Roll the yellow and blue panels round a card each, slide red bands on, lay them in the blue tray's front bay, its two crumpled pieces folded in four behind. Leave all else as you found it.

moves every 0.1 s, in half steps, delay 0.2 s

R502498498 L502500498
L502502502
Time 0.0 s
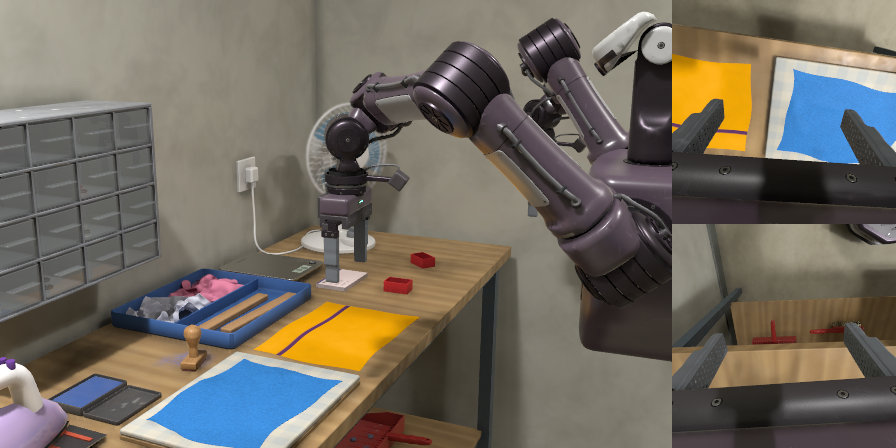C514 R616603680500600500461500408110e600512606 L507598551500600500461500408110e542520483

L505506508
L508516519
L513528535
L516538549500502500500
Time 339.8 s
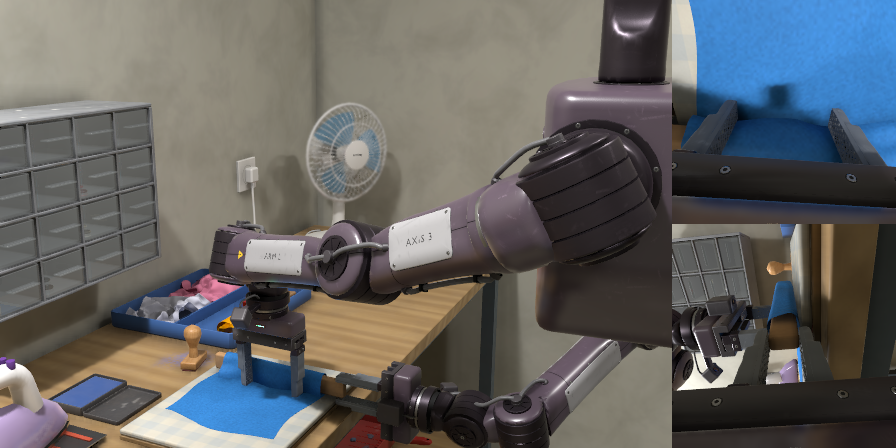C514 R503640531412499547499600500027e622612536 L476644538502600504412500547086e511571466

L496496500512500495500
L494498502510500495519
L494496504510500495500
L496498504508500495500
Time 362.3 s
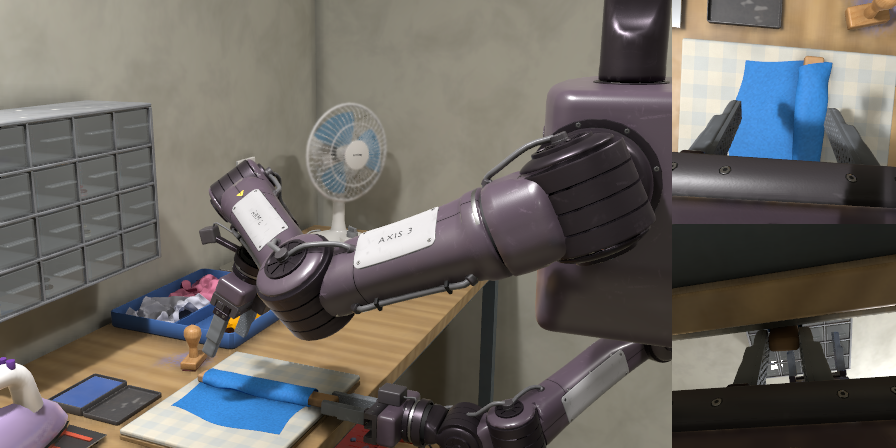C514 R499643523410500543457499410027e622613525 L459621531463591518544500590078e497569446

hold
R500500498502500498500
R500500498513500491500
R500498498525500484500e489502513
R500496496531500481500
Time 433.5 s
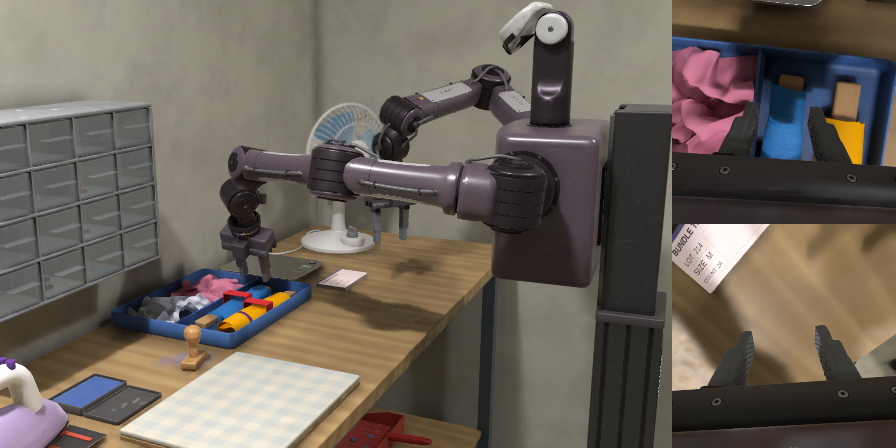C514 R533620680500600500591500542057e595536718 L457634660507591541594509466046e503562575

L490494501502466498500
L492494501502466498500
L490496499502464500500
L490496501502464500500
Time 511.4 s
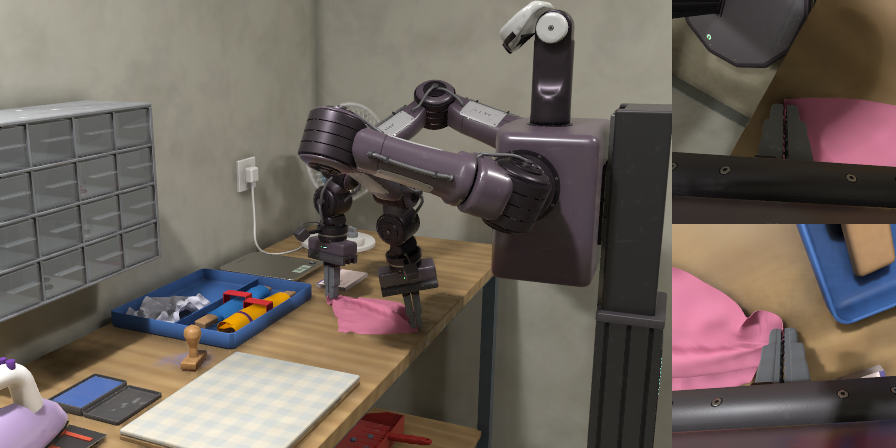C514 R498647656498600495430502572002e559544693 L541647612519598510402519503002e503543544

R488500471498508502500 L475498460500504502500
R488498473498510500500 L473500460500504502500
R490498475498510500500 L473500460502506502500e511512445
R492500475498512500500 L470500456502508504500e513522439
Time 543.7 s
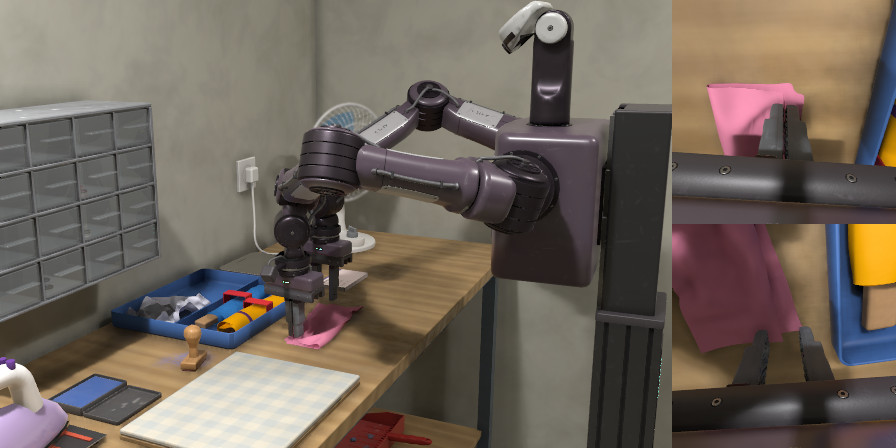C514 R496643652500600500414500551028e556542687 L482647603502600503415500553005e502550536

R502498500 L502498500
hold
hold
hold
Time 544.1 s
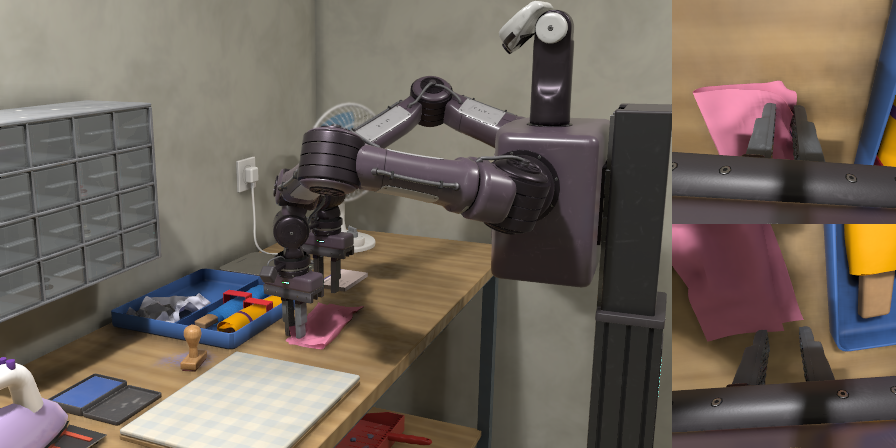C514 R497641652500600500414500551028e557541687 L482647604502600503415500553015e502550536

R504496504 L495498506
R506494505500502500500 L485496511500502500503e498492522
R511492509500504500500 L475490518500506500500
R515488515498506500503 L472478522500512502508
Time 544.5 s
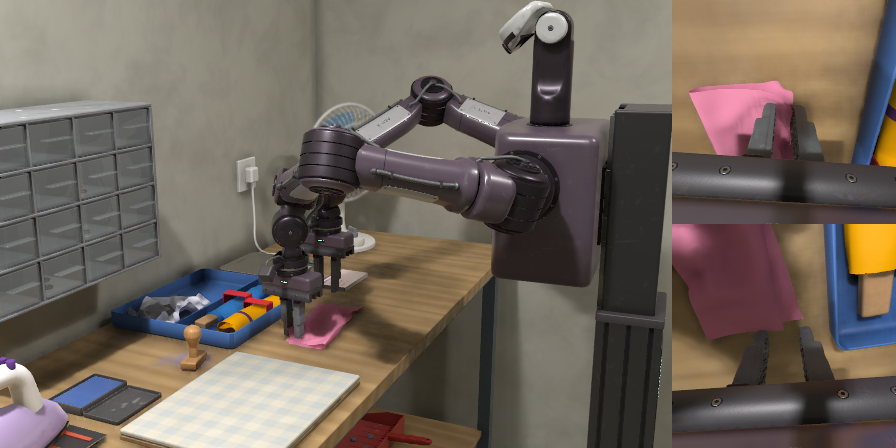C514 R497640652500600500414500551028e557541688 L480647605502600503416500554015e502549538

R518482519498510500500 L486466521500522502500
R522480522500510500500 L501460516500530502512
R524478524502512500500 L513468513498534502500
R524478524500512500504 L521480514498534502503
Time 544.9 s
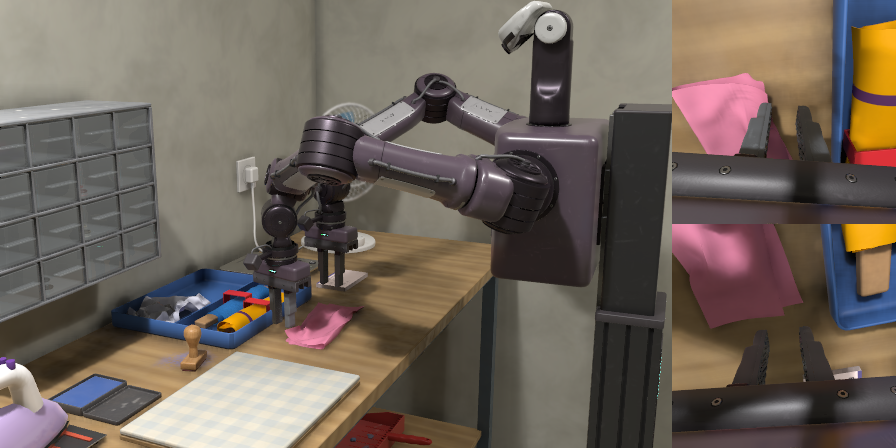C514 R500637656500600499417501556028e561539692 L476641609502600503425499566027e503545542

R522478524500512500500 L523488514498536500500
R522480522500512500500 L523488514498536500504
R522482520498514500500 L523486514500534502500
R524484518496514500504 L525486514500534502503
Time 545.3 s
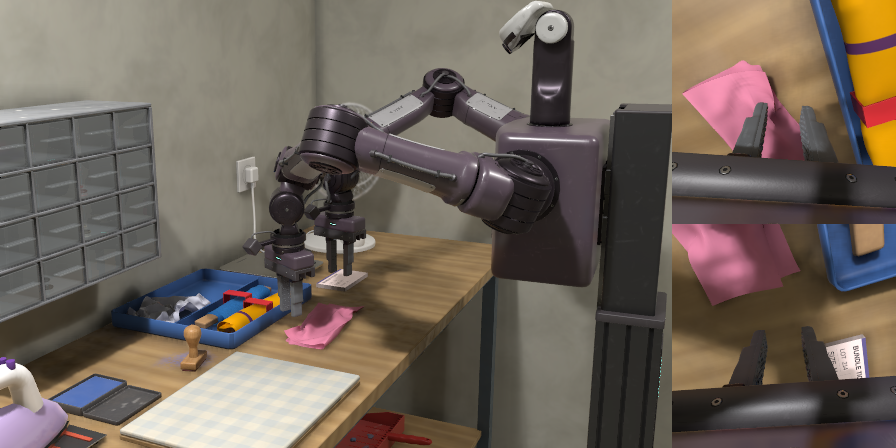C514 R505633661500600500423500564032e566537698 L481638612501600501446500584034e503542545

R523488516494516501500 L525488514498534502500
R523490516494518501500 L523488514498534502503e506482522
R523492516494518502500 L523490514498534500500
R521492514494518502503 L521492512500534500500
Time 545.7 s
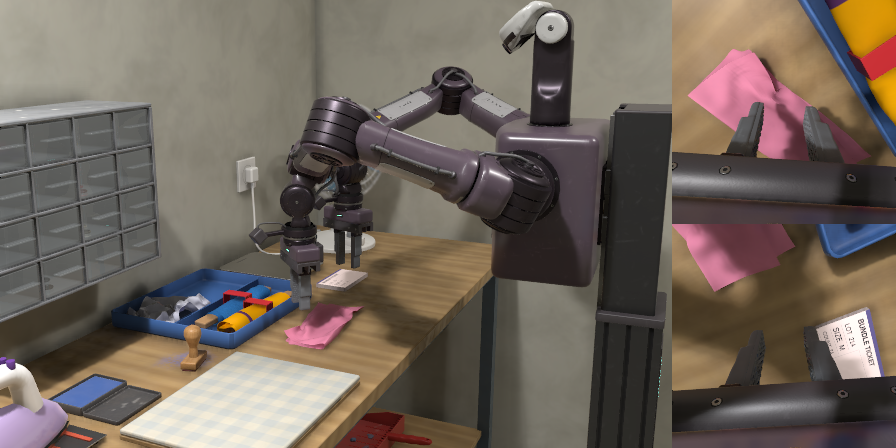C514 R509630665499600496431503573036e572537704 L486635615500600500469500595040e504539548

R521492512492518501500 L521496510500534500500
R521490512492518501500 L519498508500536500503
R521492514492518503500 L519500508500536500500
R521492514494518502504 L519500510500534500500
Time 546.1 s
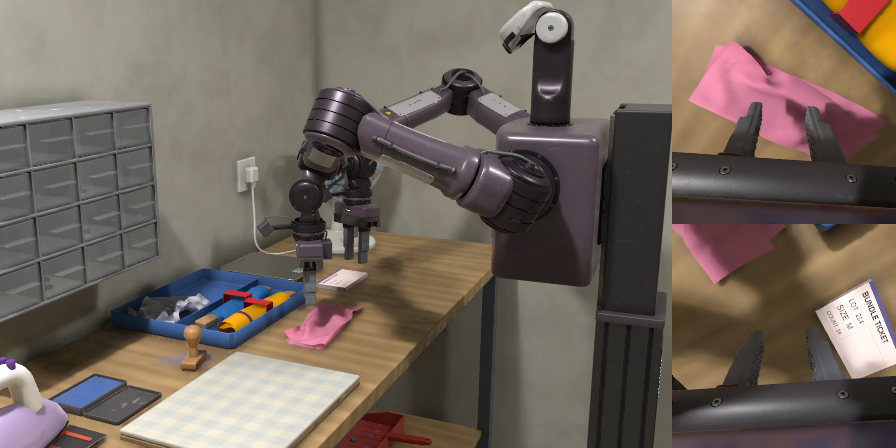C514 R514628668497600491442506581039e579538710 L490634618500600500496500600043e505537550

R521492512494518501500 L519498510500534500500
R519492512494516501500 L519498508500534500503
R517492511494514502500 L519498508500534500500
R513494507496512502500 L517500509502530500500e505490514
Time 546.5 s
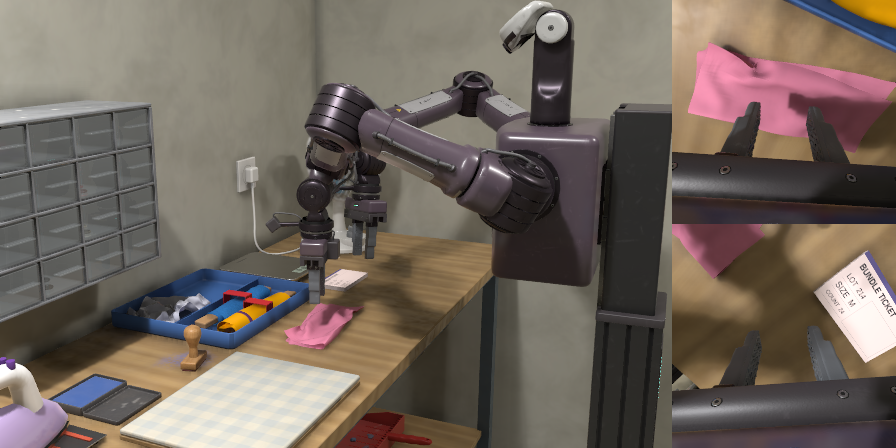C514 R518627672494599486453510588043e586540716 L494634620500600500522500597046e506535552

R510496503496508500500 L512500505502522500500
R506498501 L508498501500516500500
hold
L502498500
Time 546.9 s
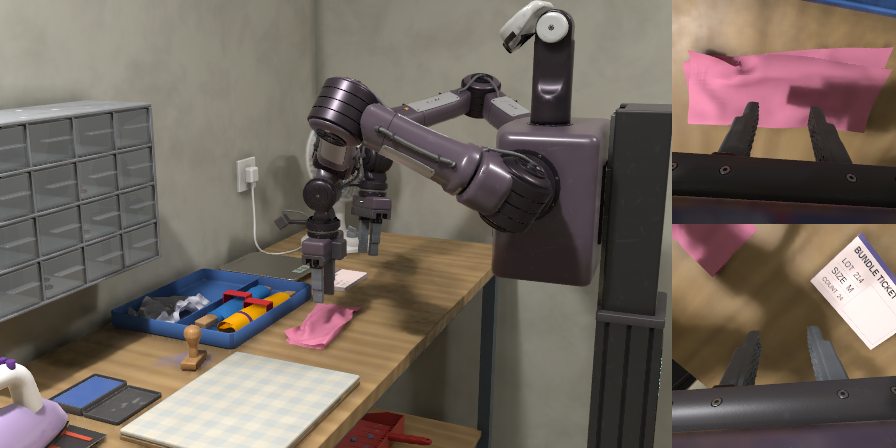C514 R520626673492598484459512590043e590541718 L496634622500600500540500592046e507533554

R502498498
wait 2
L502500498
L502500496
R502498496
L500500496
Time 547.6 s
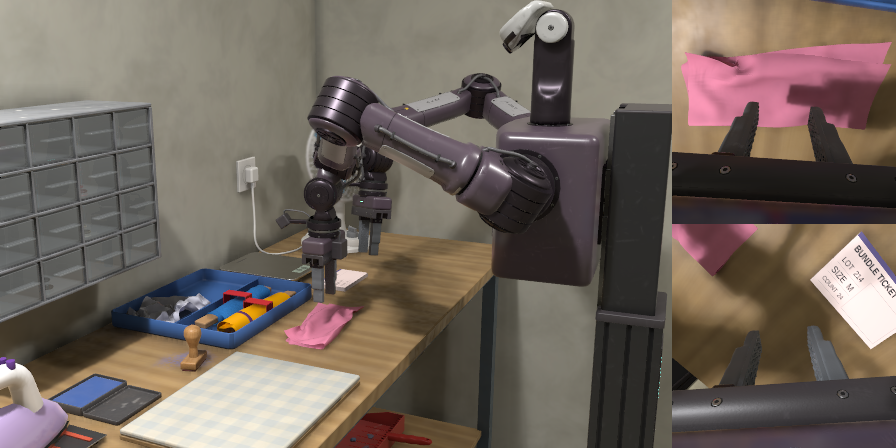C514 R520626673493598484459512590043e590541718 L496635622500600500540500591046e507533554

hold
hold
hold
L502506498
L502514498500500500503
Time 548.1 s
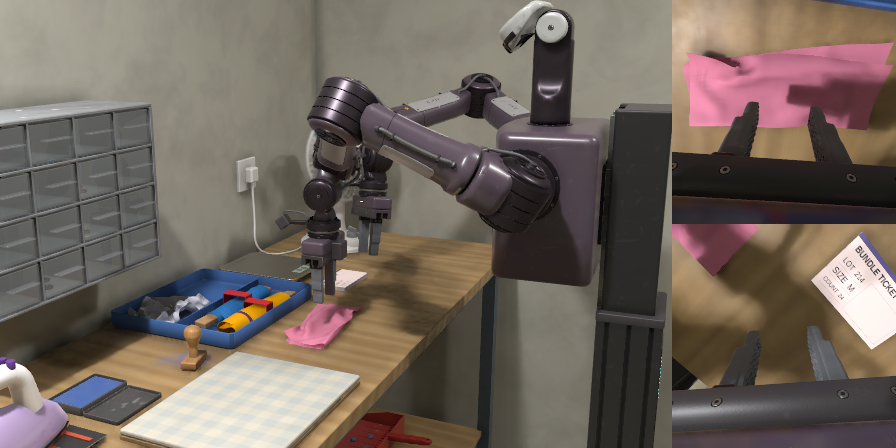C514 R520626673493598484459512590043e590541718 L496635622500600500540500591046e507533554

L500526498500498500500
L500538498500498500505
L500544498500498500500
L500540498500498500506
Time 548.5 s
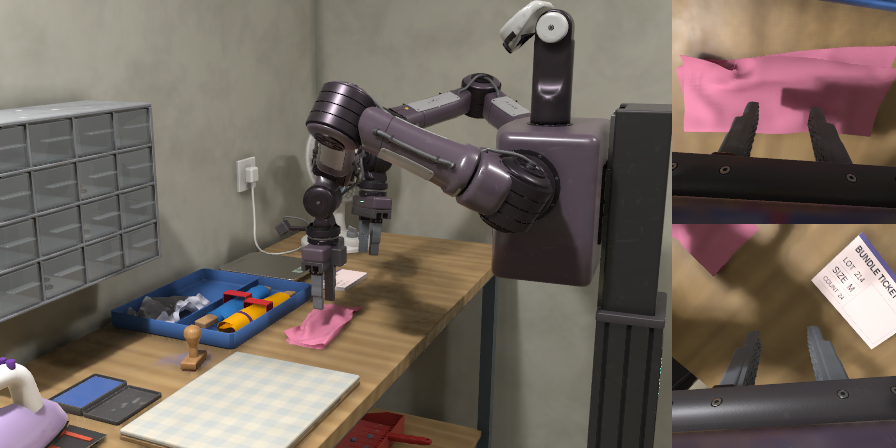C514 R520626673493598484459512590043e590541718 L496640622500600500540500592046e505537555

L500530498
L502518498
L502508498502498502500
hold
